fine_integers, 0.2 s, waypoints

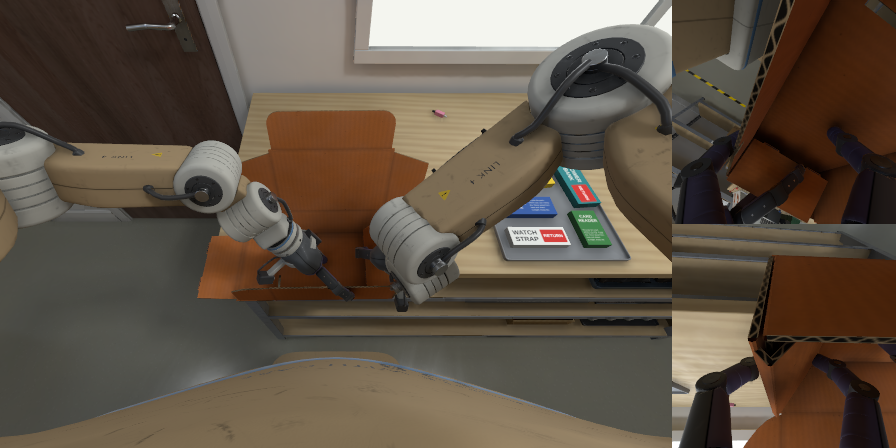R 354 -99 857, 53 4 -85, -2 100 3, 47, tips 0 -24 144, 0 40 146. L 296 3 858, -7 -51 -86, 81 47 -35, 93, tips 0 58 145, 0 -51 146. Base. Head 0 58. Camera 84 2 1401, 52 0 -85, 0 -100 0
35388,-9874,85670,-138,25799,454,4711,0,-2399,14450,0,3972,14559,29626,271,85758,13412,25291,-7467,9272,0,5807,14459,0,-5125,14613,0,0,0,7,10187

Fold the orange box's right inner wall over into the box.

35446,-9881,85622,-140,25814,448,2873,0,-2373,14442,0,2063,14482,29668,247,85722,13409,25296,-7492,8483,0,5299,14623,0,-4844,14628,31,-13,2,55,10169
